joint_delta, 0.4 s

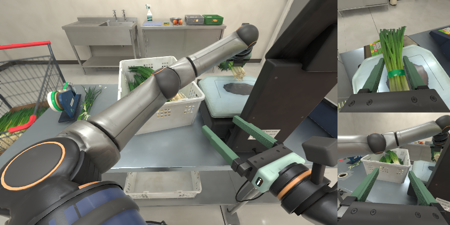R joints 118 26 -115 137 -11 -39 -57, 346 118 248, 40 91 -14, 92 -40 -2, 80. L joints 90 17 -61 45 35 -74 -127, 752 268 228, 70 26 -66, 45 -88 13, 50. Torso joints 303. Camera 101 58 481, 54 52 -66, 69 -72 0

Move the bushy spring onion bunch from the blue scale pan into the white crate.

R500499500501500498500500 L528657513734554353529491
